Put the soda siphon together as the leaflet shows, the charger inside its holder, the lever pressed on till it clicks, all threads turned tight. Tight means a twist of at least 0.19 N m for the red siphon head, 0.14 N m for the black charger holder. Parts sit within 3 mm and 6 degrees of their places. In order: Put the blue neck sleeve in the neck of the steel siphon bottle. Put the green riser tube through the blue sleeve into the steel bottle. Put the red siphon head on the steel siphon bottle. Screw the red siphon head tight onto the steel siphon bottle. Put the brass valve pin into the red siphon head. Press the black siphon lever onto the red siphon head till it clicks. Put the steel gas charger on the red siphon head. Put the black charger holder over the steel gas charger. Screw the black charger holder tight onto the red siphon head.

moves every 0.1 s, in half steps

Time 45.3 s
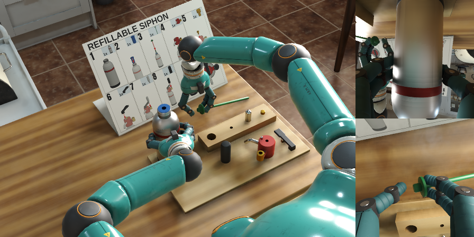C545 R500756517504600501590495543027t500478645i512521646m488522646e556681474 L478738475477544587403500474064t500545645i512464647m488464646e446688370

R504486501500484500500
R507488505500456502500
R509490506498428502500m500499500
R511492506498410502500
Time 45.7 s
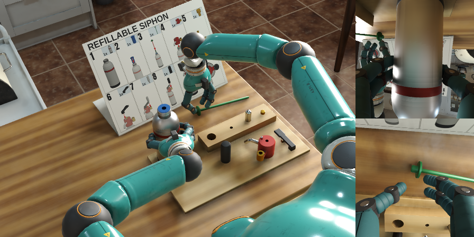C545 R501753517503600502572496569027t500478645i512521646m488522646e559679474 L478738475477544587403500474064t500545645i512464647m488464646e446688370

R514494508498402502500
R513498506496400503500
R514498508496398501500e510498500
R514500508496398501500
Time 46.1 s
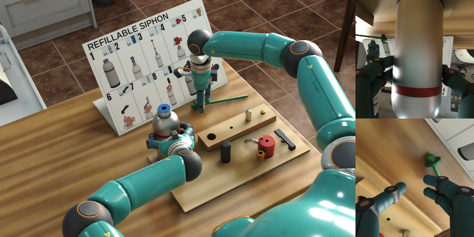C545 R504752519500600502507498600026t500478645i512521646m488522646e563679475 L478738475476544587403500474064t500545645i512464647m488464646e447688370

R512500508496404501500
R513506506498428498500 Lt500463490m500531492
R509506504500454500500
R505504503500478500500
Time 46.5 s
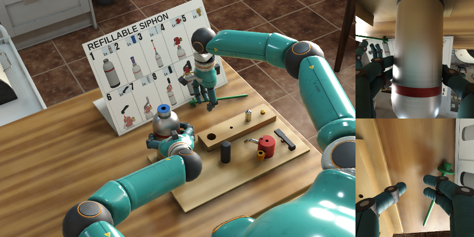C545 R507753520500600500452500588026t500478645i512521646m488522646e564681475 L478738475477544587403500474064t500545645i512464647m488464646e447688370

hold
R500500500
R500500500500500500500
hold
R500500502t500501500i500498500m500498500
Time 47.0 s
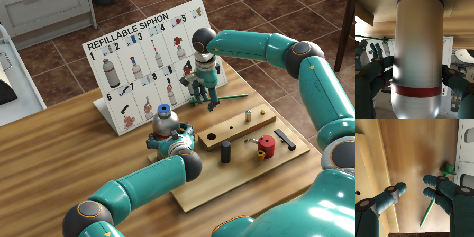C545 R507753521500600500451500587026t500478645i512521646m488522646e564681475 L478738475477544587403500474064t500545645i512464647m488464646e447688370

R496500513502506502500t500503499i500499500m500499500
R493502526505514505500t500501500i500498500m500498500
R490504534510524508500t500502500i500499500
R489508539514532512500t500500501i500499501
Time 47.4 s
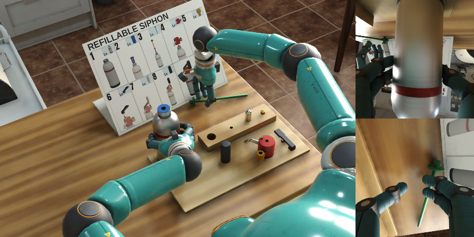C545 R505754527496600506464493593023t500480645i512520646m488520646e562682475 L478738475477544587403500474064t500545645i512464647m488464647e447688370

R489514541514534512500t500502500i500499500m500499500
R490520536512528508500t500499500
R491530526509518504500
R493536516505508503500
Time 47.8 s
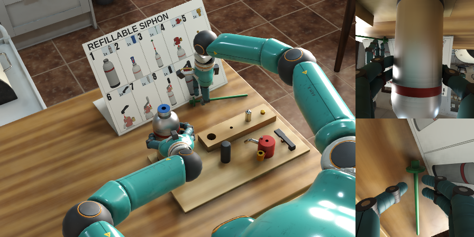C545 R503759534492599514481484597022t500480645i512519646m488519646e560685474 L478738475476544587403500474064t500545645i512464647m488464647e447688370

R496532509
R497522505t500504500i500497500m500497500
R498510502
R500504500t500504500i500497500m500496500
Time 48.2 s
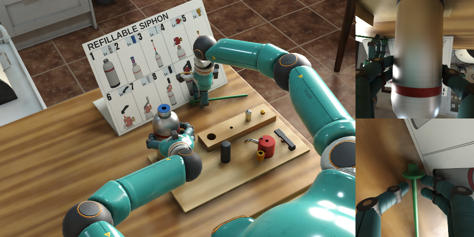C545 R503763535492599515481484597017t500483645i512517646m488517646e558688474 L478738475477544587403500474064t500545645i512464647m488464647e447688370

Rt500504501i500496501m500496501
Rt500504501
Rt500505500i500496500m500496500
Rt500506500i500495500m500494500
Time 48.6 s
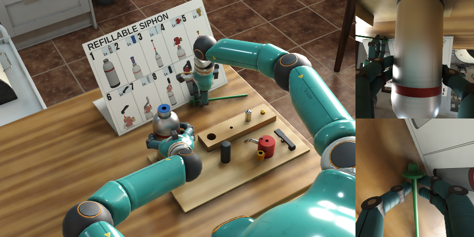C545 R503763535492599515481484597008t500488646i512513647m488513647e558688474 L478738475477544587403500474064t500545645i512464647m488464647e447688370

Rt500506500i500495500m500494500
Rt500503500i500495500m500495500
Rt500502499i500498499m500498499
Rt500506497i500496498m500495498
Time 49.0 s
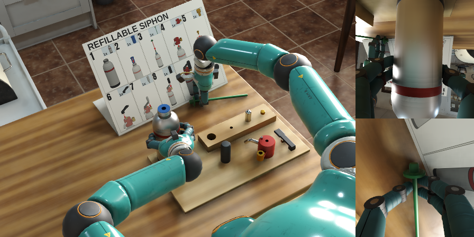C545 R503763535492599515481484597004t500489646i512511647m488510647e558688474 L478738475477544587403500474064t500545645i512464647m488464647e447688370

Rt500509496i500494497m500494497
Rt500508496
Rt500509496m500493497
Ri500494498
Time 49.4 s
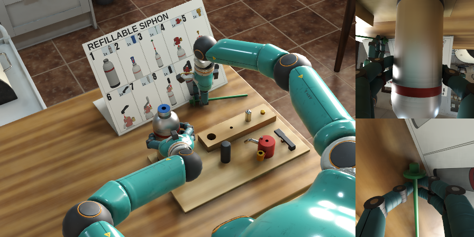C545 R503763535492599515481484597002t500491645i512510647m488510647e558688474 L478738475477544587403500474064t500545645i512464647m488464647e447688370

R500494500t500508497
R500488498
R502482498
R502480498
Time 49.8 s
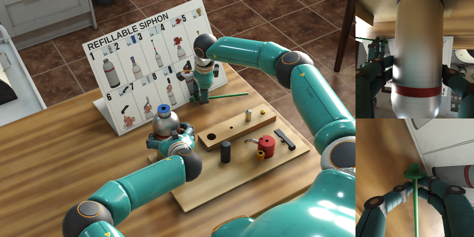C545 R503760534492599515481484597002t500491646i512510647m488510647e559687474 L478738475477544587403500474064t500545645i512464647m488464647e447688370

R502478498
R501476496
R501484496
hold
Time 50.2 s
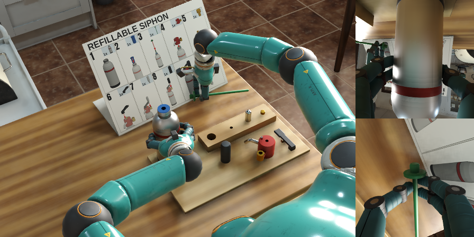C545 R503757534492599515481484597002t500491646i512510647m488510647e561684474 L478738475477544587403500474064t500545645i512464647m488464647e447688370

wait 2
R504488497
R504476491
R508458486
R509446482498500502500
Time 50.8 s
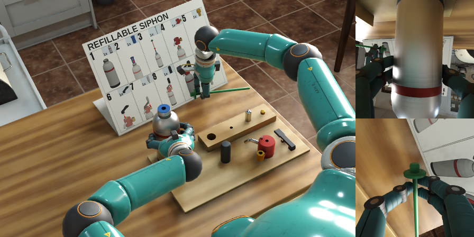C545 R504752532492599515481484597002t500491646i512510647m488510647e564681475 L478738475477544587403500474064t500545645i512464647m488464647e447688370

R512430477495498515500
R513420471489494528500
R512414467486494535500e582460495
R508414466484494535500
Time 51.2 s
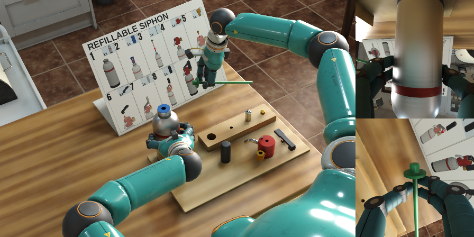C545 R506735526474596509481486597002t500491646i512510647m488510647e579673474 L478738475477544587403500474064t500545645i512464647m488464647e447688370

R504416465484494535500
R501416463486494537500
R499418460486494537500
R496418458486494537500
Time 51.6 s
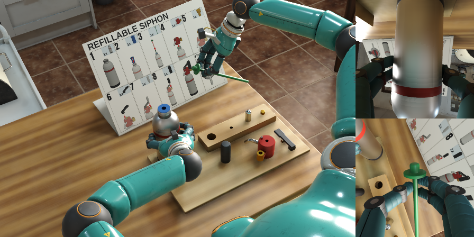C545 R506716518449586498480490597002t500491646i512510647m488510647e593668471 L478738475477544587403500474064t500545645i512464647m488464647e446688370

R492420457486492535500
R488422455486492535500
R485426454484494535500
R483428452485494537500
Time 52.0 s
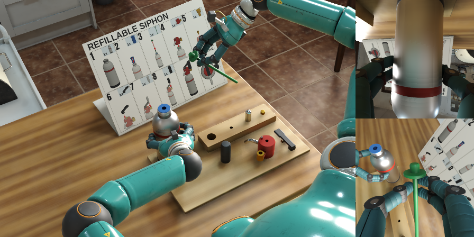C545 R503699508429569487477494597002t500491646i512510647m488510647e602666468 L478738475477544587403500474064t500545645i512464647m488464647e446688370

R478430449486494537500
R474432448486494537500
R470434447486494535500
R467440445486494535500
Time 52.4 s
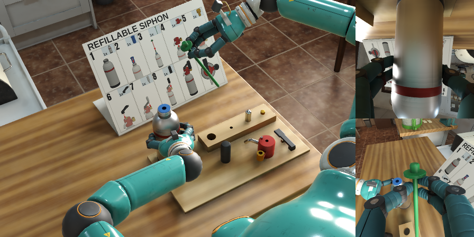C545 R497684496414546478474497597002t500491646i512510647m488510647e607665465 L478738475477544587403500474064t500545645i512464647m488464647e446688370

R461444442486492537500e509498494
R457450441486492537500
R455460445488494533500
R454474449489496528500
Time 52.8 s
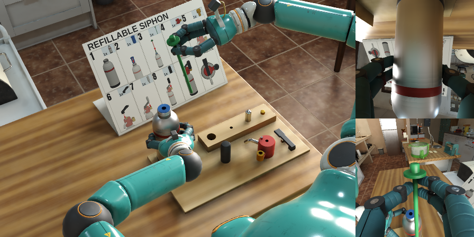C545 R488672484406520471470498595002t500491646i512510647m488510647e608665465 L478738475476544587403500474064t500545645i512464647m488464647e447688370

R456486457491496526500e483534515 Le498500500
R462498468491496520500e483552517
R472506483494498513500e484548515
R484504491498500509500e488536510
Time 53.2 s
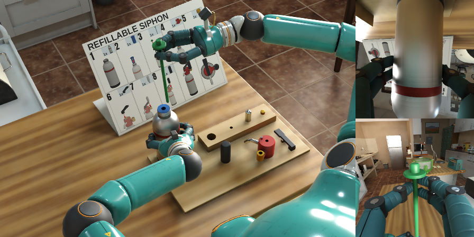C545 R479670477405504468468498595002t500491646i512510647m488510647e604674468 L478738475476544587403500474064t500545645i512464647m488464647e447687370

R491508496e495518505
hold
hold
hold
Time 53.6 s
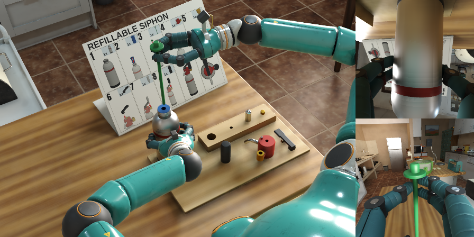C545 R478671476405502468468498595002t500491646i512510647m488510647e603676469 L478738475476544587403500474064t500545645i512464647m488464647e447688370

R500506502
R501512504500498502500
R501516504e500522502
R500516502e500522502
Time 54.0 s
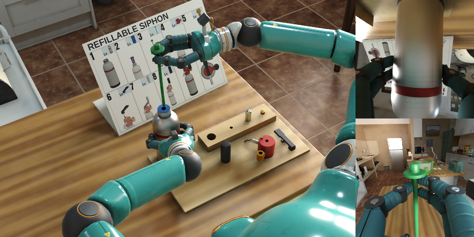C545 R478674477406501467467498594002t500491646i512510647m488510647e603678469 L478738475476544587403500474064t500545645i512464647m488464647e447688370

R500514500e498518502
R500512500e502510500
R500510500e500510500
R500510500e500510500
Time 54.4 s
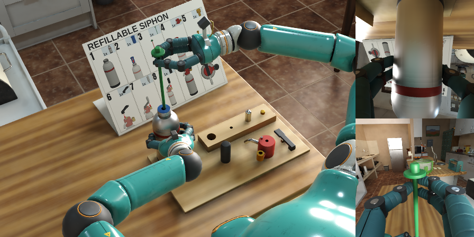C545 R478676477406502467467498594002t500491646i512510647m488510647e603681470 L478738475477544587403500474064t500545645i512464647m488464647e447688370

Re502508500
hold
hold
hold
R500516500
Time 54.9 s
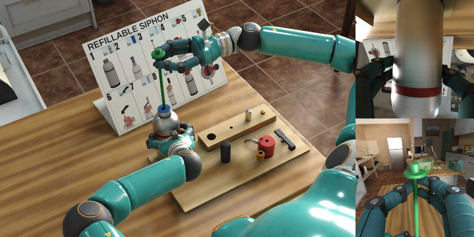C545 R478677477405502467467498594002t500491646i512510647m488510647e603682470 L478738475477544587403500474064t500545645i512464647m488464647e447688370

R500532500e502530500
R500546500e500546500
R500554500e502554498
R500560500e500556498
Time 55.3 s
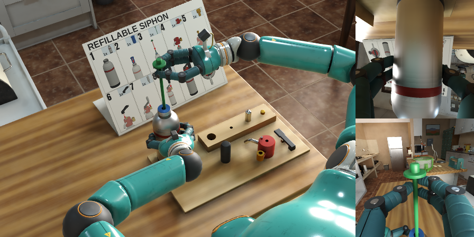C545 R478686477406502467467498594002t500491646i512510647m488510647e603690470 L478738475477544587403500474064t500545645i512464647m488464647e447688370

R500560500e497554496
R500560500e499556492
R500556500e498556490
R500558498e496554489
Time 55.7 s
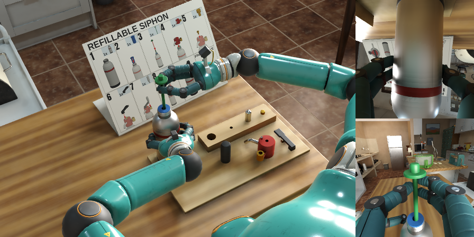C545 R479699477406502467467498594002t500491646i512510647m488510647e603703468 L478738475476544587403500474064t500545645i512464647m488464647e447688370

R500554498e496550489
R500536500e496536491
R498526500t500506498i500495498m500495498e497526492
R498510500t500502499i500498499m500498499e497516496
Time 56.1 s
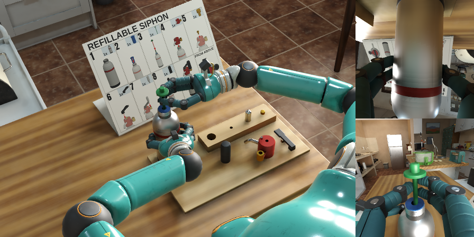C545 R478708477406502467467498594003t500490646i512510647m488510647e602711466 L478738475476544587403500474064t500545645i512464647m488464647e447688370

Rt500499500i500501500m500501500e500510498
Rt500498500i500502500m500502500
Rt500497500i500504500m500503500
Rt500496500i500504500m500504500
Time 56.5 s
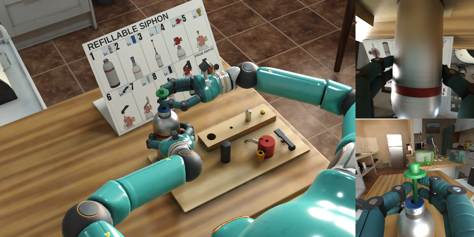C545 R478708477406502467467498594007t500488646i512512647m488512647e602712466 L478738475477544587403500474064t500545645i512464647m488464647e446688370

R500500500t500495500m500504500
hold
hold
hold
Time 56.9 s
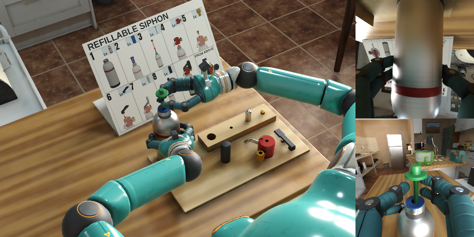C545 R478708477406502467467498594015t500483646i512515647m488516647e602712466 L478738475477544587403500474064t500545645i512464647m488464647e446688370

hold
R502500502503502493500e504488501
R504498501505502483500e507472505
R504496497509500474500
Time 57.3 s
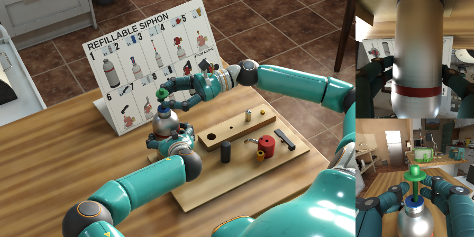C545 R479708477406508468468498595016t500483646i512515647m488516647e602710466 L478738475476544587403500474064t500545645i512464647m488464647e447688370

R499498496512498465500
R497496496515500459500
R498496498516500454500
R498496498516500452500
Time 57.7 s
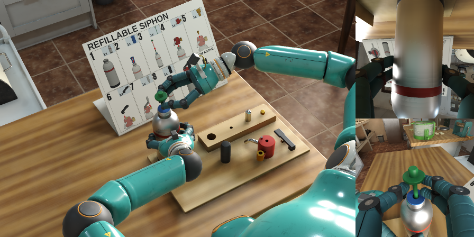C545 R479708477412537470467498594016t500483646i512516647m488516647e600690471 L478738475476544587403500474064t500545645i512464647m488464647e447688370

R498496500516500452500
R498498500518500452500
R496498499518500452500
R493498497518502452500
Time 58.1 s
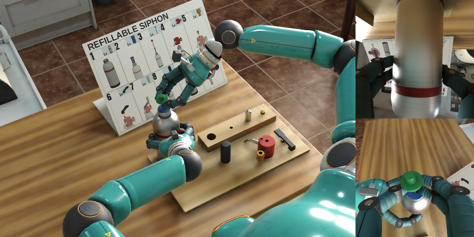C545 R479708477431568476467499594016t500483646i512516647m488516647e590679473 L478738475476544587403500474064t500545645i512464647m488464647e447688370

R493498497518502452500
R493500497518500454500
R495500497516500454500
R495502497516500452500
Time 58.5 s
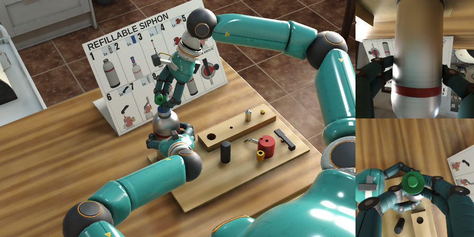C545 R478709477459590486467500594016t500483646i512516647m488516647e574673475 L478738475476544587403500474064t500545645i512464647m488464647e447688370

R493502497518500452500
R493502497516500456500
R495502497514500463500e428474483
R495502497511500472500
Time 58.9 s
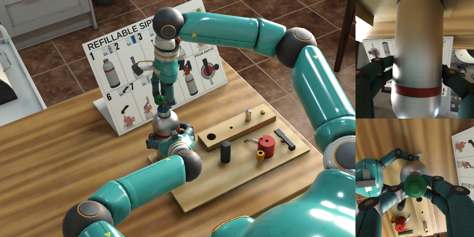C545 R478710476490599496467500595016t500483646i512516647m488516647e556668472 L478738475476544587403500474064t500545645i512464647m488464647e447688370

R496502499508500478500t500497500i500503500m500503500
hold
R500502500
R502504500500500500500t500497500i500504500m500503500
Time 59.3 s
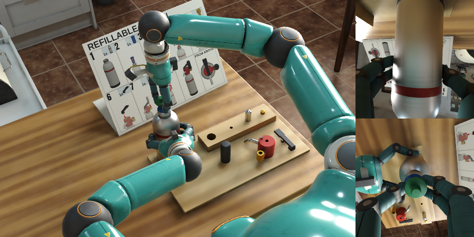C545 R477710476500600500468500595021t500480646i512518647m488518647e550667470 L478738475477544587403500474064t500545645i512464647m488464647e447688370

hold
Rt500496500i500505500m500505500
R500502500i500502500m500503500
R500502500t500495499i500505499m500505499
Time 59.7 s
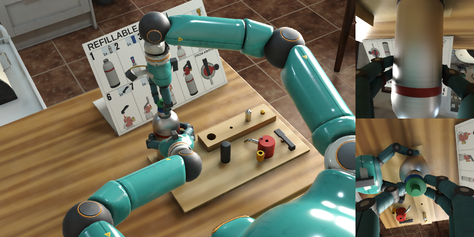C545 R477711476500600500468500595029t500476646i512523647m488522647e550667470 L478738475477544587403500474064t500545645i512464647m488464647e447688370

hold
Ri500503500m500503500
Rt500499500
hold
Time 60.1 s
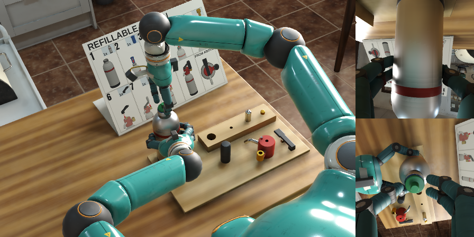C545 R477711476500600500468500595036t500473645i512526647m488526647e550667470 L478738475477544587403500474064t500545645i512464647m488464647e447688370

hold
R500484500
R502468500t500496500i500504500m500504500
R508466501502506500500t500487500i500512500m500513500
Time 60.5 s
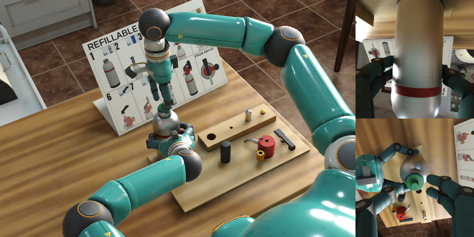C545 R478707476500600500467500595038t500472645i512527647m488527647e550666470 L478738475476544587403500474064t500545645i512464647m488464647e447688370

R522478500502518500500i500512500
R547498501500540500500
R570520505500562500500
R587536506500576500500
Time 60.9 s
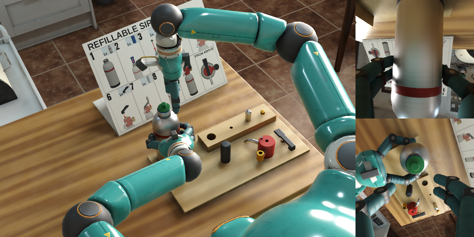C545 R487707477500600501495499600061t500460645i512538647m488538647e559665472 L478738475477544587403500474064t500545645i512464647m488464647e447688370

R596544505500582500500
R600548504500584500500
R600548504498584500500
R602548504498584500500
